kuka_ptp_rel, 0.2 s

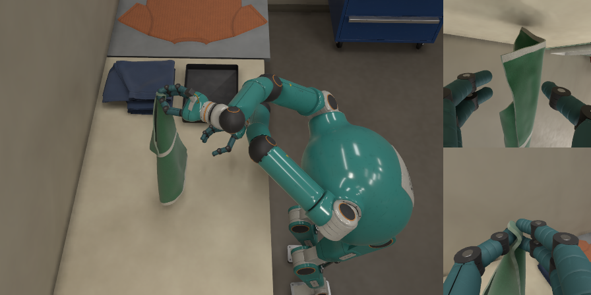R joints 165 21 -82 47 -138 101 -34, 629 -8 572, 86 -50 -14, -47 -86 21, 0, tips 0 -8 147, 12 7 148, -12 5 147. L joints 150 -3 -102 76 68 -115 41, 499 -130 158, 82 51 -28, -52 85 1, 60, tips 0 39 146, 12 -38 146, -12 -38 147. Torso joints 341. Base. Camera 457 950 1651, 0 -58 -81, -100 0 0

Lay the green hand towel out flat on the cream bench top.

R: PTP_REL {A1 0.12, A2 -0.05, A3 0.01, A4 -0.16, A5 0.00, A6 -0.03, A7 -0.11}
L: PTP_REL {A1 1.52, A2 -0.66, A3 -3.16, A4 -1.83, A5 2.64, A6 3.10, A7 -0.04}
L: GRIP(44.5)
L: SET_thumb({thumb_x 0.0, thumb_y -11.2, thumb_z -2.0})
L: SET_index({index_x 0.0, index_y 8.1, index_z -1.0})
L: SET_middle({middle_x 0.0, middle_y 8.1, middle_z -1.0})
